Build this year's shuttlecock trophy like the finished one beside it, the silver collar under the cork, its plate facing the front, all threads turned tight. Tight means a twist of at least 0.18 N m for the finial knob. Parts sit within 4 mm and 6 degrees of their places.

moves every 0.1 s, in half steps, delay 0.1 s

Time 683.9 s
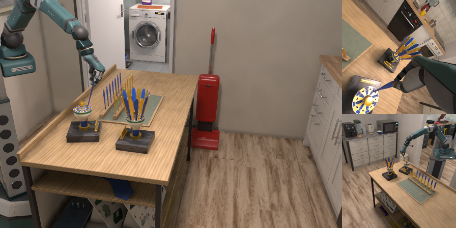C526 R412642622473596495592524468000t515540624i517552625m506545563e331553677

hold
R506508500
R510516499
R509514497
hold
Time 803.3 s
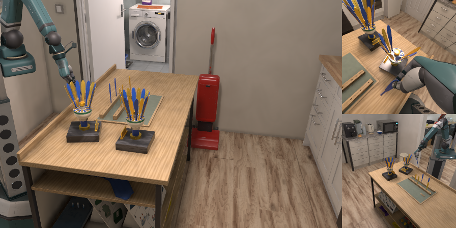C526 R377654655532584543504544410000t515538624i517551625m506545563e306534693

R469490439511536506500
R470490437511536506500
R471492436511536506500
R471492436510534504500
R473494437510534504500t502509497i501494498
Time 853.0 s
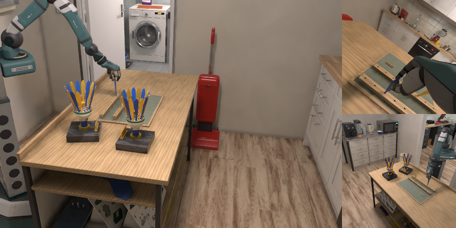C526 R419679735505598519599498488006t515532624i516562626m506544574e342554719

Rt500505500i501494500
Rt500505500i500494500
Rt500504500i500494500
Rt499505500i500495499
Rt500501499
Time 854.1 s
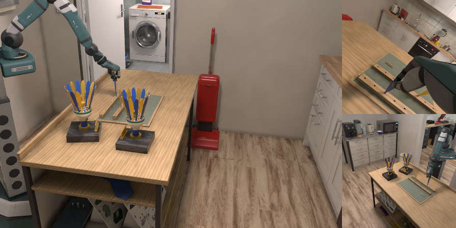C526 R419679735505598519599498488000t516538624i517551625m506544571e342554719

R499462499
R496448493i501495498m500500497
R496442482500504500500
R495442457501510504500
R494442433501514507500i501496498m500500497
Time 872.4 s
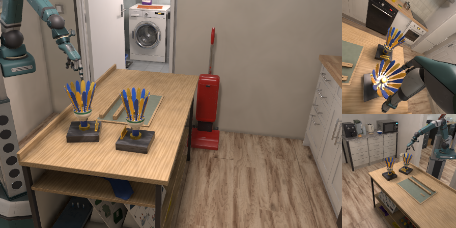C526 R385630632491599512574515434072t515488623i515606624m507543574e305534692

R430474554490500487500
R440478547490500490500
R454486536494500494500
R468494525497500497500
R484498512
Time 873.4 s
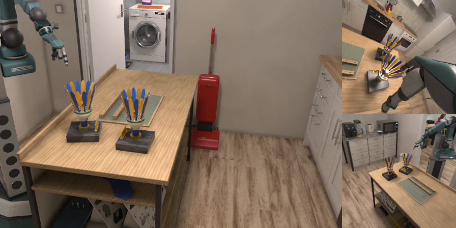C526 R366624647503600502574500433072t515488623i515606624m507543574e281529711

hold
hold
hold
hold
hold
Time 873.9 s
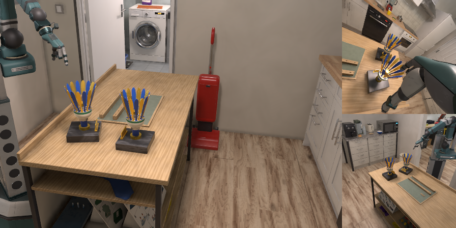C526 R366624647503600503574500433072t515488623i515606624m507543574e281529711

hold
hold
hold
hold
hold
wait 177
done
